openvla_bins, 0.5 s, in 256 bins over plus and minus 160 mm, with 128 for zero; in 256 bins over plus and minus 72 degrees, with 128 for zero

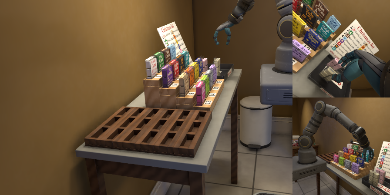R 388 -278 1551, 8 93 35, -88 -10 46, 37, tips 13 15 105, 18 64 106, 3 64 106. Base. Camera 1259, -10 -94 -32

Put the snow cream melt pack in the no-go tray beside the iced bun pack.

131 128 122 128 128 128 116 128 128 128 128 128 128 128 128 128 128 128 128
